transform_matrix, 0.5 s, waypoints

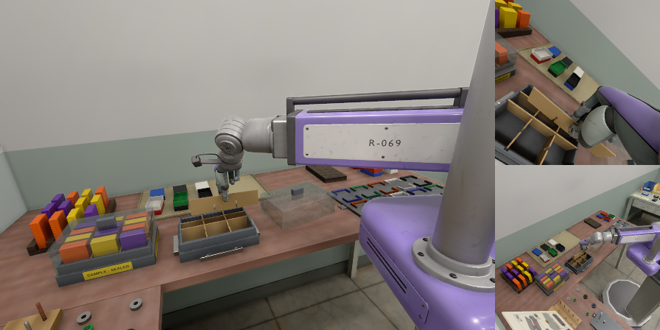R 333 507 136, 1 0 -100, 96 29 1, 0, tips 15 39 122, 24 54 121, 6 53 123, -9 30 70, -18 31 62. Base. Camera -283 418 441, 95 2 -33, 1 -100 -5
matrix: -0.290 0.957 0.014 0.333 0.957 0.290 -0.002 0.507 -0.005 0.013 -1.000 0.136; gripper: 0.000; thumb: 0.015 0.039 0.122; index: 0.024 0.054 0.121; middle: 0.006 0.053 0.123; ring: -0.009 0.030 0.070; little: -0.018 0.031 0.062
base: 0.000 0.000 0.000

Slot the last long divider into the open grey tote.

matrix: -0.300 0.954 0.004 0.290 0.954 0.300 0.004 0.531 0.002 0.005 -1.000 0.115; thumb: 0.015 0.043 0.121; index: 0.023 0.053 0.121; middle: 0.006 0.050 0.122; ring: -0.009 0.030 0.069; little: -0.017 0.031 0.063
